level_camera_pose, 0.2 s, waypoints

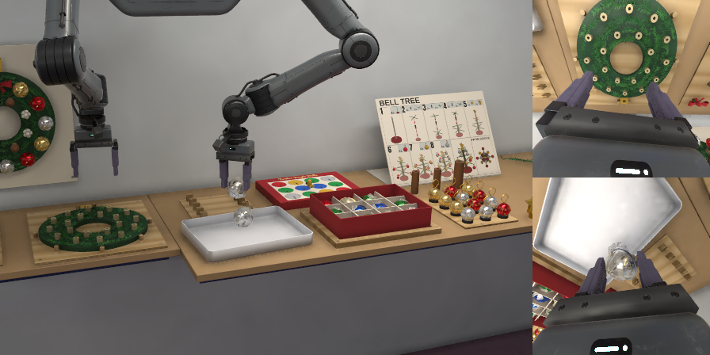R -81 679 1967, 0 100 0, -96 0 28, 53. L -459 639 1952, 0 100 0, -98 0 -18, 94. Base. Camera 818, 0 32 95, 100 0 0
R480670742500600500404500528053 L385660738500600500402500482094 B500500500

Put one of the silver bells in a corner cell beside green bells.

R493670746500600500405500530043
